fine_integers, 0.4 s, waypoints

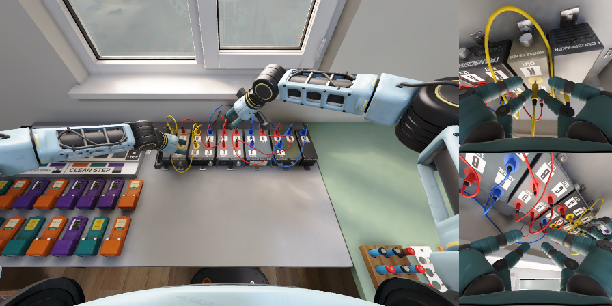R 605 -23 200, 37 34 -87, -67 74 1, 33, tips 19 -24 109, 19 25 109, -19 17 131, -19 -17 131. L 572 208 84, 51 -13 -85, 23 97 -2, 32, tips 19 24 109, 19 -24 109, -19 -12 132, -19 10 131. Base. Head 0 53. Camera 128 1 636, 60 0 -80, 0 -100 0
60458,-2295,20027,-9504,24661,2627,3251,1857,-2416,10910,1857,2455,10935,-1857,1707,13120,-1857,-1705,13120,57185,20833,8376,2943,25720,-1052,3180,1857,2393,10919,1857,-2407,10900,-1857,-1209,13184,-1857,1042,13112,0,0,0,5,9250

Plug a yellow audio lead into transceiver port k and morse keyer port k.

60486,-2265,20040,-9418,24728,2609,3172,1857,-2424,10934,1857,2383,10927,-1857,1710,13129,-1857,-1695,13125,57248,20756,8212,2349,25787,-869,3202,1857,2404,10925,1857,-2428,10910,-2057,-60,12743,-1957,-86,12682,10,-6,0,9,9249
